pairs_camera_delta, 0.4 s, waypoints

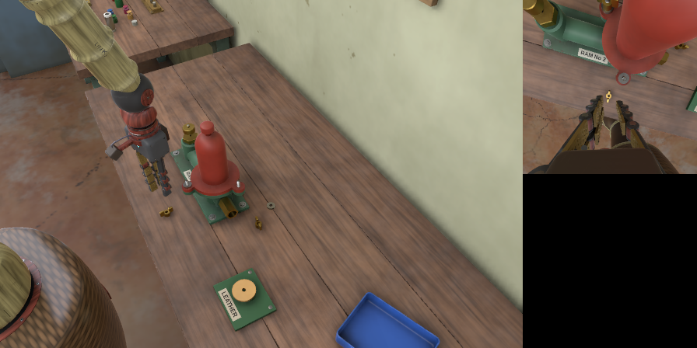R -246 27 1076, 4 69 72, 72 48 -50, 26. Camera 902, -3 -69 -72

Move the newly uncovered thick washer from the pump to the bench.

position x=+47 y=-40 z=-20 rotation rx=-0.6 ry=-4.9 rz=-5.1 grip=+3
